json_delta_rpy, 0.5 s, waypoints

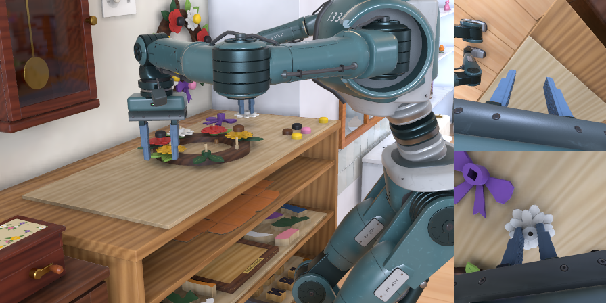R 345 -593 60, 0 0 -100, -91 -42 0, 21. L 477 181 145, 0 0 -100, 100 2 0, 46. Base. Camera 235 1350 492, 9 -96 -28, -100 -8 -4

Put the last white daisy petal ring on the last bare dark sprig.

{"right": {"position": {"x": 38.1, "y": 178.7, "z": 38.6}, "rotation": {"roll": -0.2, "pitch": -0.1, "yaw": 8.0}, "grip": 0.00}, "left": {"position": {"x": 0.0, "y": 0.1, "z": -0.1}}, "base": {"forward": -0.1, "left": -0.1, "turn_left": 0.0}}
